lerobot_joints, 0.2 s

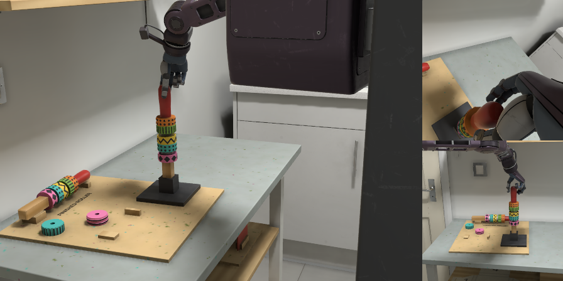R joints 86 59 -107 68 74 -53 79, 571 -425 278, 2 29 -96, 56 -79 -23, 40, tips 13 13 104, 20 65 105, 5 66 105, -8 34 55, -18 33 50. Torso joints 883. Base. Camera -188 607 541, 50 -82 -29, -86 -51 -2
{"j1.pos": 86.1, "j2.pos": 58.8, "j3.pos": -106.7, "j4.pos": 68.1, "j5.pos": 73.9, "j6.pos": -53.4, "j7.pos": 78.5, "grip.pos": 49, "thumb_x.pos": 12.7, "thumb_y.pos": 13.2, "thumb_z.pos": 104.2, "index_x.pos": 20.4, "index_y.pos": 65.2, "index_z.pos": 105.2, "middle_x.pos": 5.0, "middle_y.pos": 65.8, "middle_z.pos": 104.7, "ring_x.pos": -8.3, "ring_y.pos": 34.0, "ring_z.pos": 55.3, "little_x.pos": -18.4, "little_y.pos": 32.9, "little_z.pos": 49.6, "t1.pos": 883.3, "forward.pos": 0.0, "left.pos": 0.0, "turn_left.pos": 0.0}

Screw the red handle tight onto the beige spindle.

{"j1.pos": 84.3, "j2.pos": 58.3, "j3.pos": -103.6, "j4.pos": 63.1, "j5.pos": 82.8, "j6.pos": -49.7, "j7.pos": 45.8, "grip.pos": 49, "thumb_x.pos": 12.5, "thumb_y.pos": 13.1, "thumb_z.pos": 104.2, "index_x.pos": 20.3, "index_y.pos": 65.4, "index_z.pos": 105.3, "middle_x.pos": 5.0, "middle_y.pos": 66.4, "middle_z.pos": 104.6, "ring_x.pos": -8.3, "ring_y.pos": 34.2, "ring_z.pos": 55.4, "little_x.pos": -18.1, "little_y.pos": 33.2, "little_z.pos": 48.8, "t1.pos": 883.3, "forward.pos": 0.1, "left.pos": -0.2, "turn_left.pos": 0.0}
